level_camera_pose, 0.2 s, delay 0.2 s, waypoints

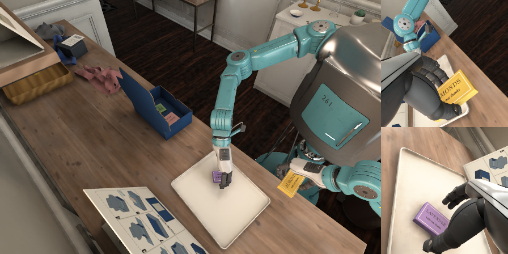R 142 737 340, -1 100 0, 7 0 -100, 77, tips 15 0 124, 21 92 125, 4 93 125. L 339 620 266, 0 100 0, 73 0 -68, 44, tips 15 -14 124, 22 -73 126, 4 -74 125. Base. Camera 1575, 2 80 60, 100 -3 0
R535684335499600500507500400077t500500500i500500500m500500500 L585655316500600500573500432044t500500500i500500500m500500500 B500500500

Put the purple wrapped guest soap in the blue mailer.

R535689335500600500507500400061t500514501i500491501m500495500 L585655316500600500574500433030t501476495i499515497m500509498
